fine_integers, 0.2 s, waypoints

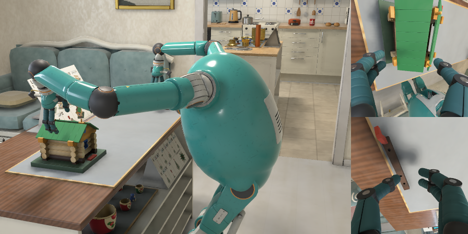R 470 -537 124, 6 -1 -100, 19 98 0, 34, tips 0 -26 145, 12 25 147, -12 25 147. L 545 304 212, 7 -47 -88, -1 -88 47, 93, tips 0 56 146, 12 -55 147, -12 -54 147. Base. Camera -301 1532 669, 29 -91 -30, -95 -30 -1
46954,-53661,12417,2908,30670,-78,3353,0,-2589,14537,1151,2474,14673,-1151,2474,14675,54541,30366,21182,26450,148,987,9330,0,5595,14576,1151,-5451,14692,-1152,-5439,14703,0,0,0

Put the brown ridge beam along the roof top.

48051,-56027,9000,628,31134,-77,3419,0,-2645,14558,1151,2500,14678,-1151,2505,14683,51101,32512,23510,27806,135,1779,9391,0,5669,14568,1151,-5489,14688,-1151,-5477,14699,-2,-17,-4
